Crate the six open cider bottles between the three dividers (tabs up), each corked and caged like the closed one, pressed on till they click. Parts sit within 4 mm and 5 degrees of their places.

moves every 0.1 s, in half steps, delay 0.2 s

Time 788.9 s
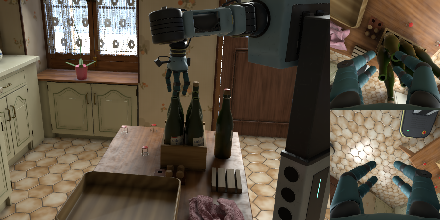C520 R660587687500600500427500431033t519475631i519525631m481525631r481475631e718538638 L515602573500600500465500594038t518527631i519473631m481473631r481527631e506532498

L471590420e535492461
L476602434500498500500
L481610447499496502500
L486616458
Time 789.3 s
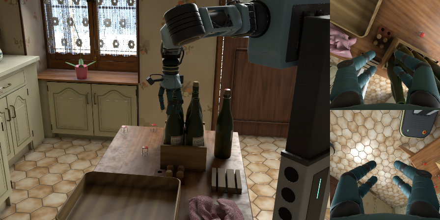C520 R661587687500600500427500431033t519475631i519525631m481525631r481475631e718538638 L508615556500600500463500593038t518527631i519473631m481473631r481527631e516530487

L488620469499496502500
L493622478
L496622485502496501500
L499618492
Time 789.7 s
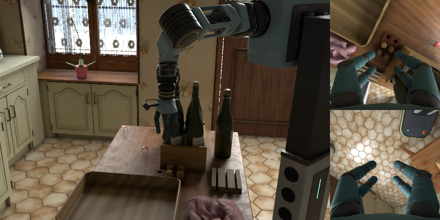C520 R660587687500600500427500431033t519475631i519525631m481525631r481475631e718538638 L505639548500600499460501592038t518527631i519473631m481473631r481527631e510533493

L499608494
L501588498502498501500
L501564498
L501536498
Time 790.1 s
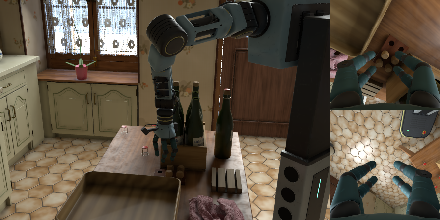C520 R660587687500600500427500431033t519475631i519525631m481525631r481475631e718538638 L504658546500600500459500591038t518527631i519473631m481473631r481527631e504540503

L501514498
hold
hold
hold
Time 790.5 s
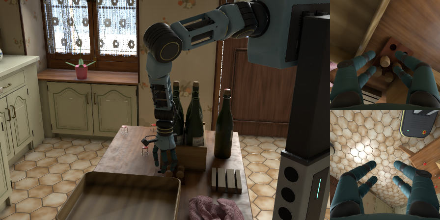C520 R660587687500600500427500431033t519475631i519525631m481525631r481475631e718538638 L505667546500600500458500591038t518527631i519473631m481473631r481527631e502545508

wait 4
L503516500
L503534500
L503542500
L503538500
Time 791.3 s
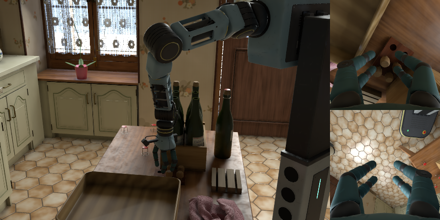C520 R660587687500600500427500431033t519475631i519525631m481525631r481475631e718538638 L505667546500600500458500591038t518527631i519473631m481473631r481527631e502545509

L503528500
L501520498
hold
L501504498
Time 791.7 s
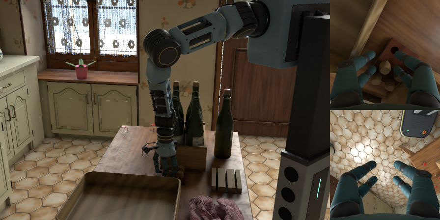C520 R660587687500600500427500431033t519475631i519525631m481525631r481475631e718538638 L505674546500600500458500591038t518527631i519473631m481473631r481527631e501550513

hold
Lt500495500i500505500m500505500r500495500
hold
Lt500495500i500505500m500505500r500495500
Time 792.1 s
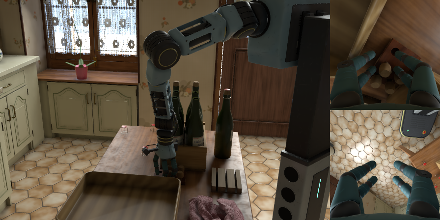C520 R660587687500600500427500431033t519475631i519525631m481525631r481475631e718538638 L505676546500600500458500591037t518527631i519473631m481473631r481527631e501551514

Lt500495500i500505500m500505500r500495500
Lt500495500i500505500m500505500r500495500
Lt500497499i500505499m500506499r500495499
Lt500489495i500519492m500520492r500480492
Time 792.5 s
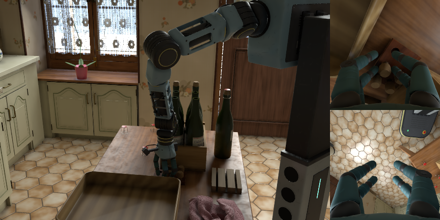C520 R660587687500600500427500431033t519475631i519525631m481525631r481475631e718538638 L505676546500600500458500591022t518519631i519480631m481479631r481520631e501551514

Lt500481490i500530484m500532483r500468483
Lt500483492m500532483r500468483
Lt500493497i500511494m500528486r500472486
Lt500500501i500502500m500520492r500480492
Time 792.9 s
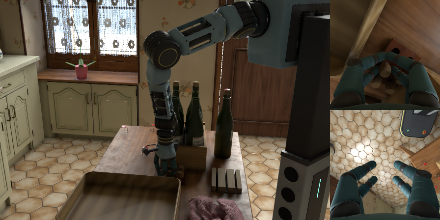C520 R660587687500600500427500431033t519475631i519525631m481525631r481475631e718538638 L505676546500600500458500591000t518508626i519497624m481482631r481518630e501551514

Lt500506503i500492504m500510497r500490497
Lt500510504i500486505m500503499r500497499
Li500487505m500502500r500498500
Lt500504502m500503500r500497500
hold
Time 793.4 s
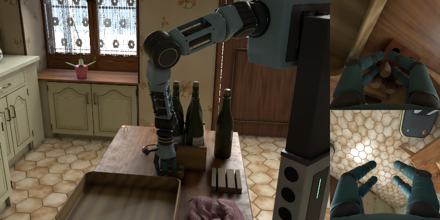C520 R660587687500600500427500431033t519475631i519525631m481525631r481475631e718538638 L505676546500600500458500591015t518517630i519486629m481480631r481520631e501551514

L501496498m500505500r500495500
L501476498i500500501
L500450500m500506499r500494499
L500420503500502500500
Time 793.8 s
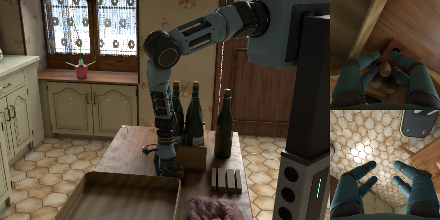C520 R660587687500600500427500431033t519475631i519525631m481525631r481475631e718538638 L505675546500600500458500591019t518518631i519483631m481480632r481520632e501551514

L500398507500504500500m500506498r500493498
L497384515500506500500m500507498
L493378524500508500500
L490378535498508499500m500508497r500492497
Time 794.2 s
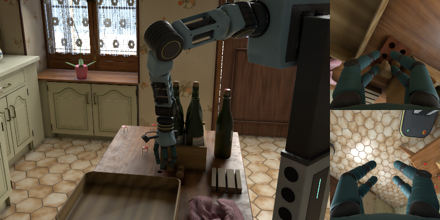C520 R660587687500600500427500431033t519475631i519525631m481525631r481475631e718538638 L505661547499600500460500591019t518518631i519483632m481481632r481520632e503543506

L487380542498508499500
L486384551501508498500r500491497
L483388559501508498500m500509497
L480392567500508500500
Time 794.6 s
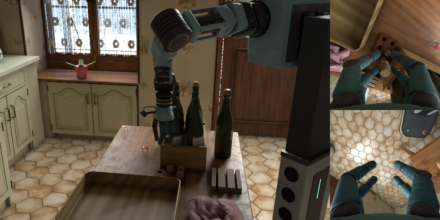C520 R660587687500600500427500431033t519475631i519525631m481525631r481475631e718538638 L503639553499600500464500593018t518517631i519483632m481481632r481519632e507535497

L478396573498508499500r500490497
L477400577500508500500m500510496
L477402580500508500500
L485406583500508500500m500511496r500489496
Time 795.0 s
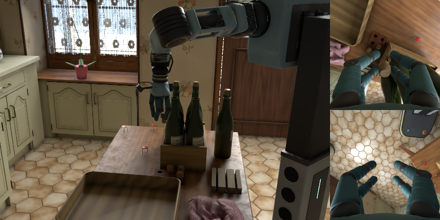C520 R660587687500600500427500431033t519475631i519525631m481525631r481475631e718538638 L499620565500600500469500595018t518517631i519483632m481481632r481519632e508533496

L497410584501508498500
L518422582501506498500e465498566
L541434576500506500500m500512496r500488496e467494567
L567452568500506500500
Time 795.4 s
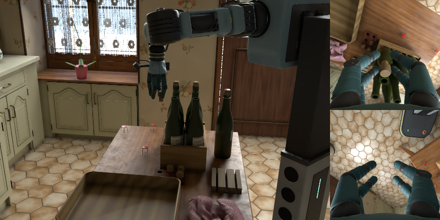C520 R660587687500600500427500431033t519475631i519525631m481525631r481475631e718538638 L496603580500600500473500596018t518517631i519483632m481481631r481519631e503534504

L590468559500508500500
L606482551500508500500m500513496r500487496
L615494545500508500500
L613504539501506498500
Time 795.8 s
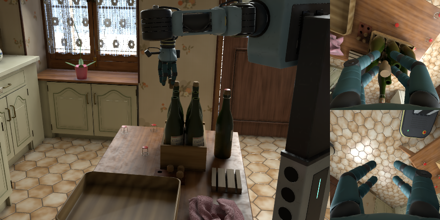C520 R660587687500600500427500431033t519475631i519525631m481525631r481475631e718538638 L509595593500600499477500597018t518517631i519483632m481481631r481519631e497533516

L600512532501506498500m500514496r500486495e490504579
L574522523e494510560
L548528512501504498500e498510540
L524524505m500515495r500485495
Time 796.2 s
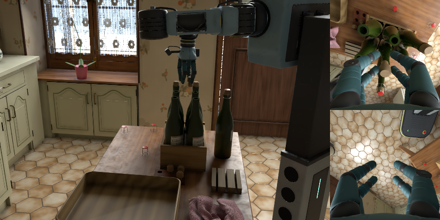C520 R660587688500600500427500431033t519475631i519525631m481525631r481475631e718538638 L528596600499600499481500598018t518517631i519483632m481481631r481519631e494534530

hold
hold
Lr500484495
Lm500516495
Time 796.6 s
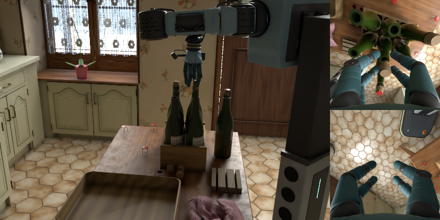C520 R660587687500600500427500431033t519475631i519525631m481525631r481475631e718538638 L532600602500600500482500598018t518517631i519483632m481481632r481519631e494536536

L500502497
L499512494r500483494
L497524493m500517494
L497522493
hold
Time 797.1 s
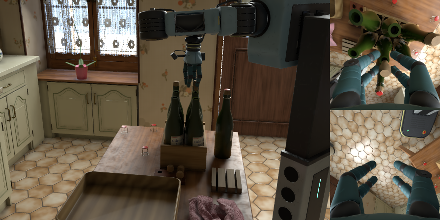C520 R660587688500600500427500431033t519475631i519525631m481525631r481475631e718538638 L532600602500600500482500598018t518517631i519483632m481481632r481519632e494536536

Lm500517493r500482493
Lm500518493
hold
L501500498
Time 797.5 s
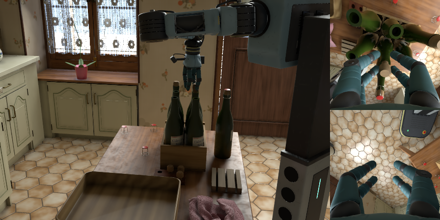C520 R660587687500600500427500431033t519475631i519525631m481525631r481475631e718538638 L532603601500600500482500598018t518517631i519483632m481481632r481519632e494537535

L500512497r500481492
L498522496m500518492
L493520490m500519492
L486510485r500481492
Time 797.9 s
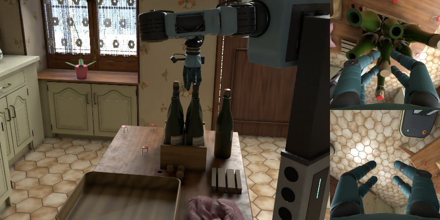C520 R660587687500600500427500431033t519475631i519525631m481525631r481475631e718538638 L532604601500600500482500598018t518517631i519483632m481481632r481519632e494537535

L481504479r500480492
L479500478m500519492
L483500483m500519492
L489502487499500502500m500519492r500479491
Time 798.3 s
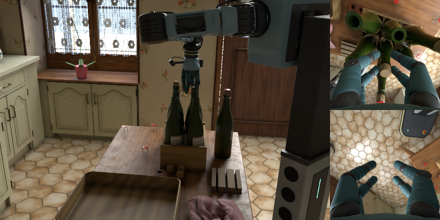C520 R661587688500600500427500431033t519475631i519525631m481525631r481475631e718538638 L530606600500600500482500598018t518517631i519483632m481482631r481519632e494538533

L500502497
L509502504r500478491
L516502512
L520500514m500520492r500478491
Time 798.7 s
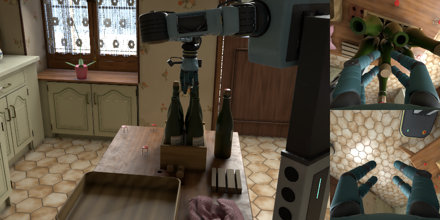C520 R661587688500600500427500431033t519475631i519525631m481525631r481475631e718538638 L529606599500600500482500598018t518517631i519483632m481482631r481519631e494538532

L518500513r500477491
L515500510
L509502504
L503504500t500506500i500493499m500514493r500483492
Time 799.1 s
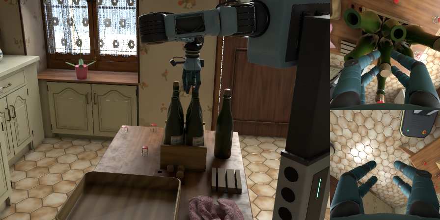C520 R660587688500600500427500431033t519475631i519525631m481525631r481475631e718538638 L532607601500600500482500598018t518517631i519483632m481482631r481519631e494539536

Lt500510500i500490499m500509494r500488493
L500504497m500508494r500489493
Li500495500m500507495r500491495
Lt500501500m500506496r500493496
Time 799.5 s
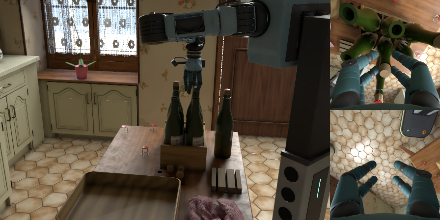C520 R660587687500600500427500431033t519475631i519525631m481525631r481475631e718538638 L533607602499600500482500598029t518523631i519478631m481481631r481518630e494539537

Lm500505497r500495497
L501498496m500504499r500496498
Lm500502500r500498500
Lm500501500r500499500
